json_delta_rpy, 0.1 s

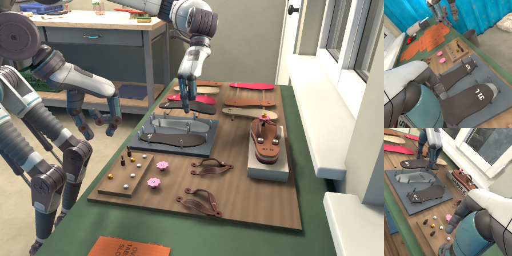R 533 -369 136, -1 0 -100, 85 53 0, 12, tips 22 35 153, 23 81 155, 8 55 93. L 666 -53 90, 1 0 -100, -5 100 0, 37, tips 22 -18 154, 21 -97 155, 9 -54 86. Base. Camera 880 -910 464, -21 86 -47, 97 23 0

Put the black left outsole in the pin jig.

{"left": {"position": {"x": -4.4, "y": -6.7, "z": -0.1}, "rotation": {"roll": -0.2, "pitch": 0.1, "yaw": -0.2}, "grip": 0.19}}
